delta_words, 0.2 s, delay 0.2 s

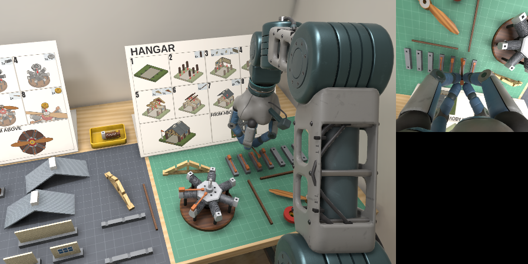R 162 588 606, 0 100 1, -95 0 31, 11, tips 0 -15 157, 15 0 158, 0 15 158, -15 0 157. Base. Camera 688, 3 68 73, 100 -5 0

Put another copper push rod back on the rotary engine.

R left 97 up 32 near 53 tipnear 1 ccw 11 close 11t500503499i494500498m500494497r504500498
